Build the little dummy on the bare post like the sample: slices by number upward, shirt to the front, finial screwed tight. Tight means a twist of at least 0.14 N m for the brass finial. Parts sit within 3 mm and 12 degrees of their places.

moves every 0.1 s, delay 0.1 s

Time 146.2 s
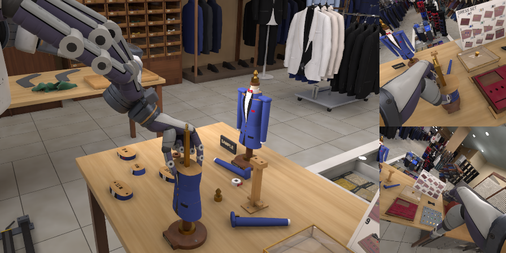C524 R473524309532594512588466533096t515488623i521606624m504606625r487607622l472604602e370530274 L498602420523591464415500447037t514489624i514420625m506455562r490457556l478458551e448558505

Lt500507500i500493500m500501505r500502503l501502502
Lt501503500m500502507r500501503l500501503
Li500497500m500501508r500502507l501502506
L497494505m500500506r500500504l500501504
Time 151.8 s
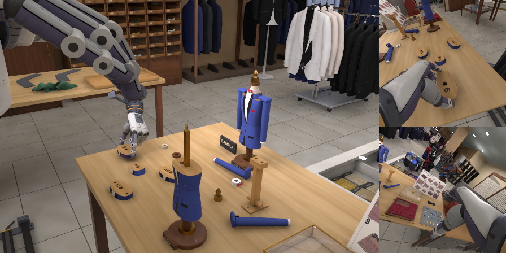C524 R474524309531594512588466533096t515488623i521606624m504606625r487607622l472604602e371530274 L441643525465591476443500582059t515503624i515403626m506456564r490459557l479459552e393540554

L519462465
L522462460m500499499r500499499l500499499
L523463458499501500500
L523464459
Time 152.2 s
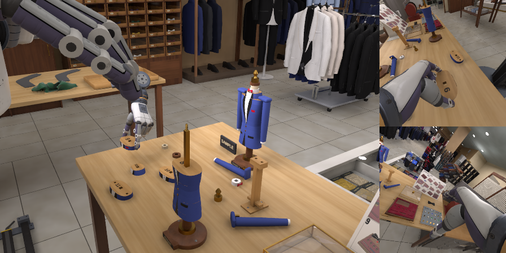C524 R473524308531594512588466533096t515488623i521606624m504606625r487607622l472604602e371530274 L448629511465591477443500582059t515503624i515403626m506455563r490458556l478458551e392536554

L523463458
L523462458
L522463458
L523464458500501500500
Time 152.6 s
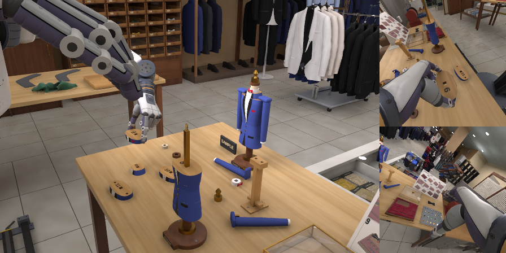C524 R473524309531594512588466533096t515488623i521606624m504606625r487607622l472604602e371530274 L457615495465591476444500583059t515503624i515403626m506455562r490458556l478458551e396535554

L523463457
L523463457
L522463458
L523463458499501500500e531491489
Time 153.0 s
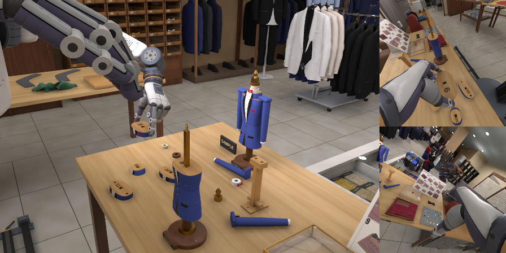C524 R473524309531594512588466533096t515488623i521606624m504606625r487607622l472604602e371530274 L466601479465591477445500583059t515503624i515403626m506455562r490458556l478458551e405534551

L523463458e533489487
L523464458e533491485
L523464458e534490483
L523464459500501500500e535489480
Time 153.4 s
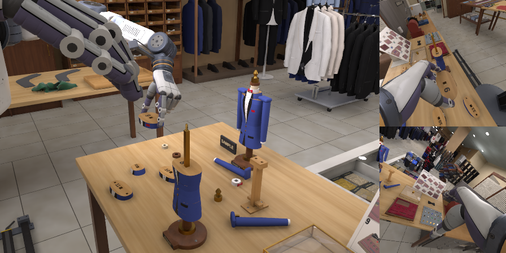C524 R473524309531594512588466533096t515488623i521606624m504606625r487607622l472604602e370529274 L475587463464591477445500584059t515503624i515403626m506455562r490458556l478458551e418530545

L522464459t502476501i500521501r500499500e535488478
L522463458e536486474
L523463458
L524465457
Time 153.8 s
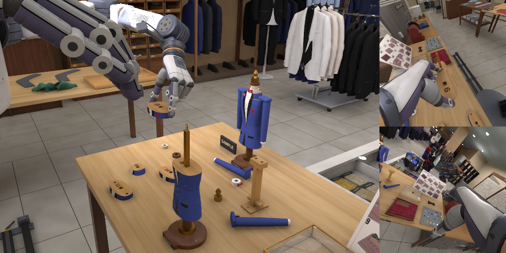C524 R473524309531594512588466533096t515488623i521606624m504606625r487607622l472604602e370529274 L483573447464590477446500584059t516503624i514403625m506455562r490457556l478458550e431524536

L524470455
L526478452500501500500e535489461
L526488453e533492459
L525497455e529494459
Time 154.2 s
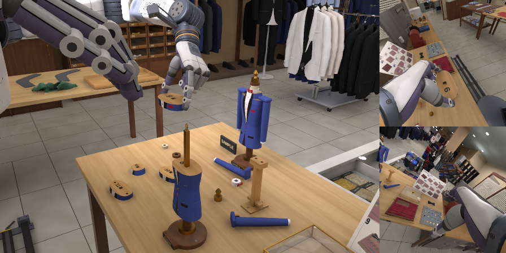C524 R473524309531594512588466533096t515488623i521606624m504606625r487607622l472604602e370529274 L493564430464590478447500585059t516503624i514403625m506455562r490457556l478458550e444520522

L518508465500500499500e522502467
L511516479e513508480
L505516491e505509493
L501511499e502506498
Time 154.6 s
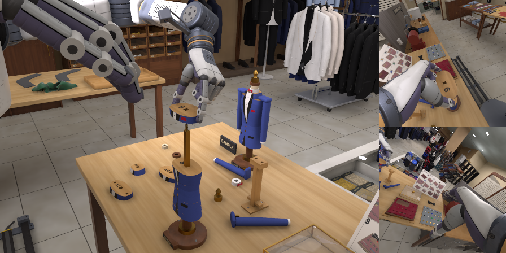C524 R474524308531594512588466533096t515488623i521606624m504606625r487607622l472604602e371530274 L499568419464591478447500585059t516503624i514403625m506455562r490457556l478458550e451522513

L500503501t500477501e501501499
hold
hold
L500500499500502500500
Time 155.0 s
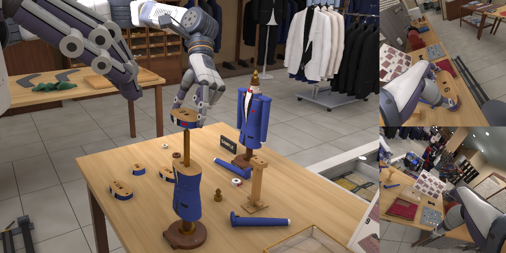C524 R473524309531594512588466533096t515488623i521606624m504606625r487607622l472604602e371530274 L499569420464591478447500585059t516503624i514403625m506455562r490457556l478458550e451522513

L500502500500504500500
L500507501500504500500
L500512501
L500515500
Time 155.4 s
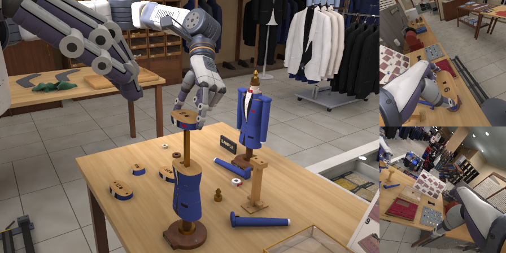C524 R473524309531594512588466533096t515488623i521606624m504606625r487607622l472604602e371530274 L498572420463591479451500587059t516503624i514403625m506455562r490457556l478458550e451524512

L500517500
L500524500t499477501i502521502
L500533500e501516498
L500542500e501519497
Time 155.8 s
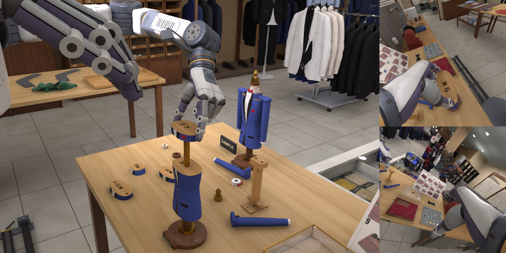C524 R473524308532594512588466533096t515488623i521606624m504606625r487607622l472604602e371530274 L498580420463591479451500587059t515503624i516403625m506455562r490457556l478458550e451529512

L500546500e500522497
L500541500e501522495
L500529500e500515497
L500516500
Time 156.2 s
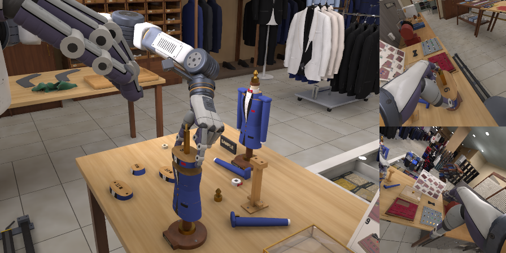C524 R474524309531594512588466533096t515488623i521606624m504606625r487607622l472604602e370530274 L498595420463591479451500587059t515503624i516403625m506455562r490457556l478458550e452536510

L500508500t501482501i500516502
L500503500t501494501i500506501
Lt500501500i500499500
L500501500t500503500i500497500
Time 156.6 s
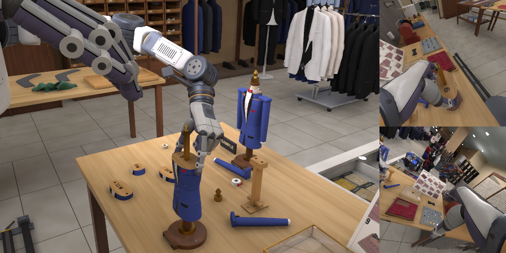C524 R473524309531594512588466533096t515488623i521606624m504606625r487607622l472604602e370530274 L498598420463591479451500587061t515504624i516402625m506455562r490457556l478458550e452538510

Lt500505500i501496500
Lt500507499i500495499m500501505r500502503l500502504
Lt500504499m500502507r500503504l500501503
Lt500501500i499499500m500502507r500502506l501502505
